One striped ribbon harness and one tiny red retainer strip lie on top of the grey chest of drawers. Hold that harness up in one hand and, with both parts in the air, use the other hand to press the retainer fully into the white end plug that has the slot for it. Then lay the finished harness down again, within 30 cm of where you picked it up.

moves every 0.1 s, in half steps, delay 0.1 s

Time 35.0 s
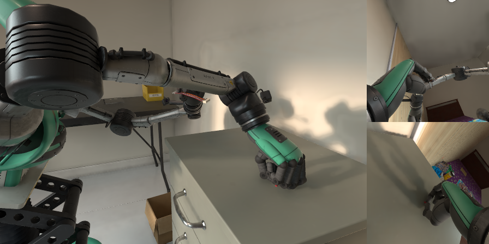C518 R549567348500600499570500429000t518537607i519552608m506543571r490540563l479539556e464503315 L499525396480506402488599508000t515460624i524448626m506445625r491459561l479460555e435570473

R500498500m500500497r500500497l500500498
R500492500503498500500m500500497r500500497l500500498
R500486500503488500500
R498482499500472500500t500505497m500500497r499501498l500501498
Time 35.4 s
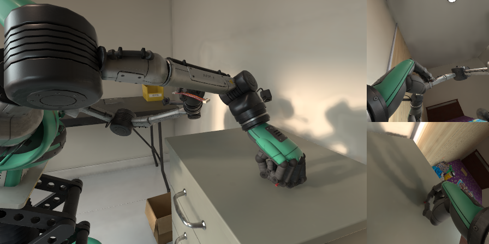C518 R549566348500600501572501431000t518538607i520552608m506543567r491540559l479540554e463503314 L499526396480505402488599508000t515460624i524448626m506445625r491459561l479460555e435570473

R497486498500452500500
R497492498501436498500
R497496498501428498500m500501499r500502499l500501499
R497498498501428498500
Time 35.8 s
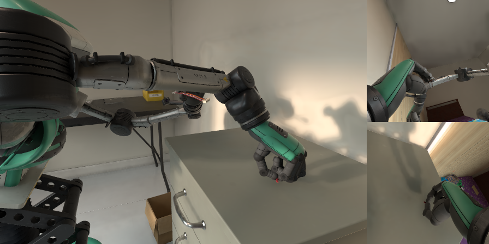C518 R549564347500600500594500465000t518538607i520552608m506544565r490541558l478541552e457506305 L499525396480506402488599508000t515460624i524448626m506445625r491459561l479460555e435570473

R497498498502428501500
R497498498502428501500
R497496498501426498500
R497498498501426498500
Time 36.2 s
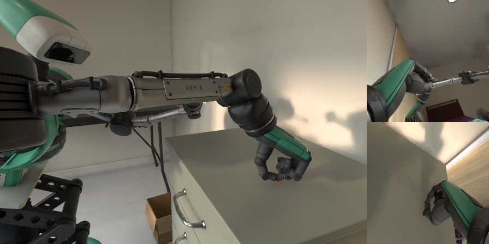C518 R548563347499600500599501515000t518538607i520552608m506544564r490542557l478541552e452513298 L499525396480506402488599508000t515460624i524448626m506445625r491459561l479460555e435570473

R497500498501426498500
R498498499503428500500
R498498499503428500500
R497498500500426500500
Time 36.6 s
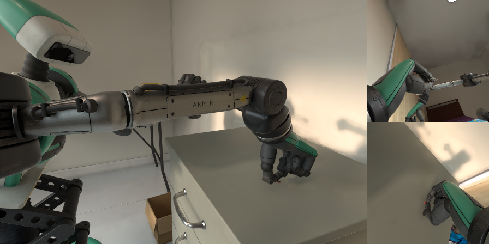C518 R548563347499600500579500561000t518538607i520552608m506544564r490542557l478541552e453516297 L499525396480506402488599508000t515460624i524448626m506445625r491459561l479460555e435570473

R496500499500426500500
R496500499501426498500
R497500498503426500500
R497500500502426501500
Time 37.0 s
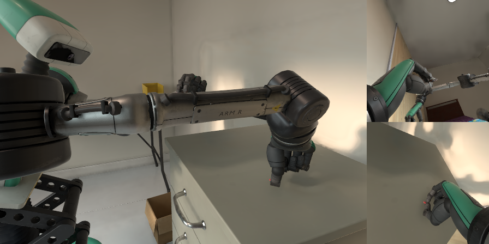C518 R547563347499600500539500592000t517538607i520552608m506544564r490542557l478541552e460517303 L499525396480506402488599508000t515460624i524448626m506445625r491459561l479460555e435570473

R497502500500426500500
R497504500501430498500
R497508500501442498500
R497514500500458500500
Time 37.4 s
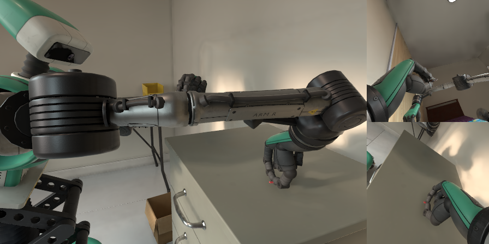C518 R547564347500600500492500600000t517538607i520552608m506544564r490542557l478541552e470519316 L499526396480506402488599508000t515460624i524448626m506445625r491459561l479460555e435570473

R497514500499476502500
R498510499
R498506499
hold
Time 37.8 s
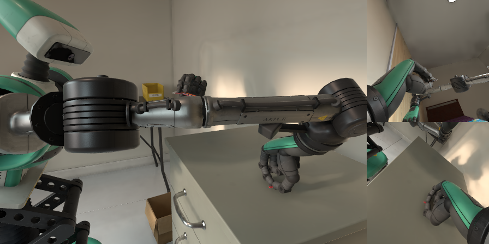C518 R546567347499600500481500598000t517538607i520552608m506544564r490542557l478541552e473521320 L499525396480506402488599508000t515460624i524448626m506445625r491459561l479460555e435570473

hold
hold
Rt501502499i500498499
Rt500500501i500499500
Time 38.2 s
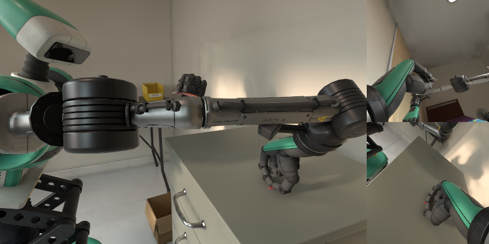C518 R546567347499600500482500598000t517538607i520552608m506544564r490542557l478541552e473521320 L499525396480506402488599508000t515460624i524448626m506445625r491459561l479460555e435570473

Rt500499500i500501500
Rt500498500i500502500
Rt500497499i500503500
Rt500493500i499509500m500499504r500500502l500498502
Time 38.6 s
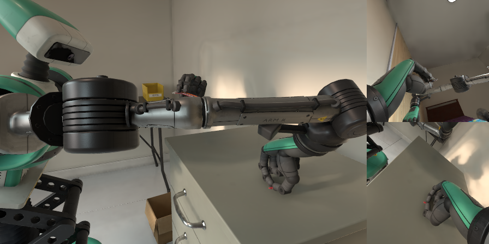C518 R546567347499600500482500598000t517536607i520554608m506544564r490542557l478541552e473521320 L499525396480506402488599508000t515460624i524448626m506445625r491459561l479460555e435570473

R500498500t500495500m500500506r500497504l501498503
Rt500498500i498506500m500500506r500498506l501497504
Rm500500506l501499505
Rr500501503l500500504
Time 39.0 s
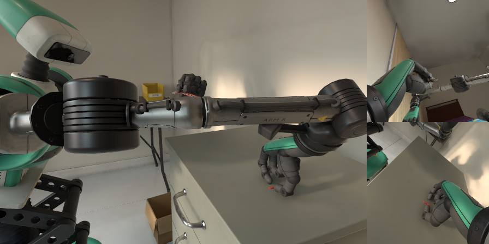C518 R546567347499600500482500598005t517532606i518562608m506544571r490540563l479538556e473521320 L499525396480506402488599508000t515460624i524448626m506445625r491459561l479460555e435570473

Rm500500502r500500502
Rm500500502r500500502
Rr500500502l500500501
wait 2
R500492500
R500482500500502500500
